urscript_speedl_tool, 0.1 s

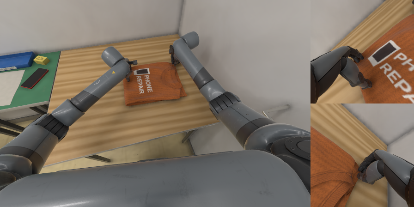R 127 546 626, 1 100 -8, -22 8 97, 5, tips 17 36 123, 24 56 124, 6 59 125, -13 53 121. L -164 539 524, 6 100 -3, 11 -4 -99, 76, tips 17 -1 124, 28 -93 125, 6 -93 125, -17 -93 121. Base. Camera 565, 0 86 50, 100 0 0

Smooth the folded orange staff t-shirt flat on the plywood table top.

speedl(in_tool([0.000, 0.000, 0.000, 0.00, 0.00, 0.00]), a=5) # right
rq_move(235) # right
set_thumb([0.000, 0.000, 0.000]) # right
set_index([0.000, 0.000, 0.000]) # right
set_middle([0.000, 0.000, 0.000]) # right
set_ring([0.000, 0.000, 0.000]) # right
speedl(in_tool([0.000, 0.000, 0.000, 0.00, 0.00, 0.00]), a=5) # left
rq_move(53) # left
set_thumb([0.000, 0.000, 0.000]) # left
set_index([0.000, 0.000, 0.000]) # left
set_middle([0.000, 0.000, 0.000]) # left
set_ring([0.000, 0.000, 0.000]) # left
set_base([0.000, 0.000, 0.00])
